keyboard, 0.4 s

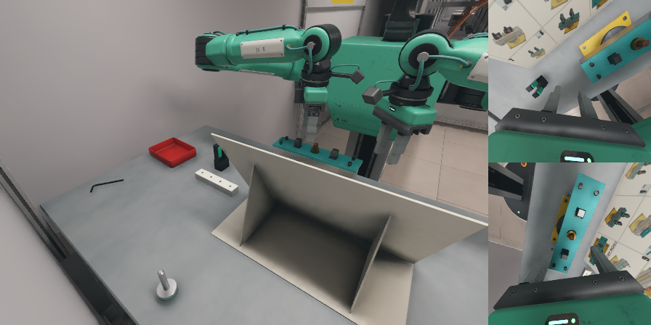R 165 275 569, 0 100 0, -13 0 -99, 82. L 316 281 452, 0 100 0, -13 0 99, 36. Base. Camera 474, -1 55 83, 100 2 0

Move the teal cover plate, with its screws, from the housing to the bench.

R> d19 f13 s11 e24 L> d23 r2 s12 k1 e32
